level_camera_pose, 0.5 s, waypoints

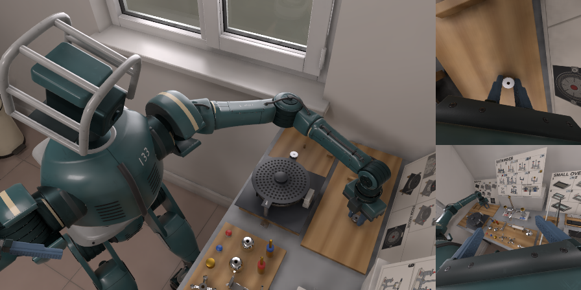R -288 536 206, 88 47 8, 4 10 -99, 110. L 355 970 576, 0 100 1, 49 0 -87, 24. Base. Camera 994, -4 74 68, 100 6 0
R428634301588547508504510401110 L589743394500600501549500413024 B500500500

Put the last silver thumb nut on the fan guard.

L588736394500600501551500414000
